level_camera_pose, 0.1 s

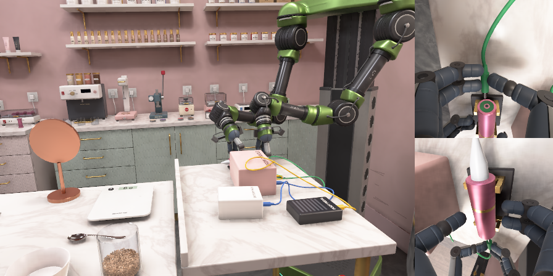R 121 367 1100, 28 91 -31, -18 37 91, 44, tips 0 -31 130, 12 30 131, -12 30 131. L 218 376 1124, 0 100 4, 10 4 -99, 4, tips 0 13 128, 12 -9 130, -12 -9 130. Base. Camera 401, -1 24 97, 100 3 0
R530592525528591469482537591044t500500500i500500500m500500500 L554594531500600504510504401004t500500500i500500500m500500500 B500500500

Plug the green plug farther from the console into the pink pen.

R530594525527591468482537591044 L554594531500600504510504401000t500497498i500502498m500503498
